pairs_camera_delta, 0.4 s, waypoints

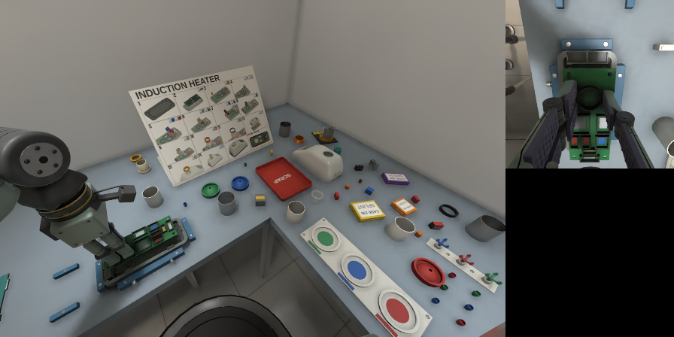R -287 164 402, 0 73 69, -56 -57 60, 30. Base. Camera 467, 0 -73 -68

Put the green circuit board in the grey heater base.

position x=+2 y=+3 z=+2 rotation rx=+0.0 ry=+0.0 rz=-0.1 grip=-7 | base forward=+0 left=+0 turn_left=+0.0
